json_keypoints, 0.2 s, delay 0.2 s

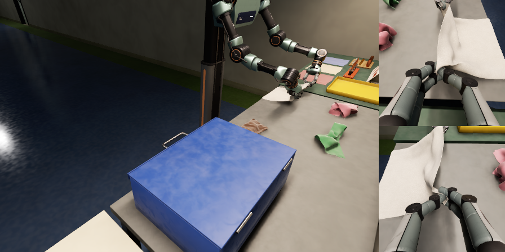R 558 -53 889, 5 72 -69, 100 0 7, 0, tips 0 0 143, 12 1 146, -12 3 147. L 559 170 890, 4 -72 -69, -100 0 -7, 0, tips 0 -1 143, 12 -4 147, -12 2 145. Base. Camera 896 -1427 1458, -56 63 -54, 75 66 0
{"right": {"points": [553.0, -139.7, 972.3, 548.5, -53.3, 888.6, 568.4, -53.3, 889.9], "thumb": [0.0, 0.2, 143.1], "index": [11.5, 1.4, 146.4], "middle": [-11.5, 2.8, 147.2]}, "left": {"points": [553.6, 256.4, 972.8, 548.9, 169.9, 889.1, 568.9, 169.8, 890.5], "thumb": [0.0, -1.2, 142.7], "index": [11.5, -4.4, 147.3], "middle": [-11.5, 2.1, 144.8]}, "base": [0.0, 0.0, 0.000]}

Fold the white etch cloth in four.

{"right": {"points": [568.7, -137.6, 969.3, 570.7, -53.0, 883.6, 590.5, -52.9, 886.5], "thumb": [0.0, 25.0, 125.7], "index": [11.5, -21.3, 132.0], "middle": [-11.5, -22.7, 131.2]}, "left": {"points": [569.1, 255.0, 969.9, 571.7, 169.9, 884.9, 591.4, 169.7, 887.9], "thumb": [0.0, -24.7, 126.0], "index": [11.5, 21.3, 132.0], "middle": [-11.5, 21.9, 131.9]}, "base": [0.2, 0.0, 0.000]}
